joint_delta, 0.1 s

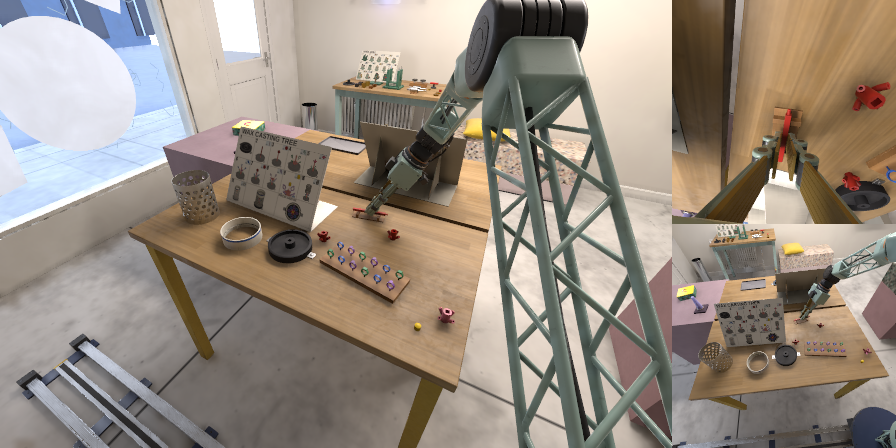R joints 4 52 79 39 51 76, 998 93 40, 14 48 -87, -96 27 0, 11. Torso joints 56. Base. Camera 67 212 651, 80 1 -59, 2 -100 0

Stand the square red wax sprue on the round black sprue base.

R500500500500500500489 B500500500
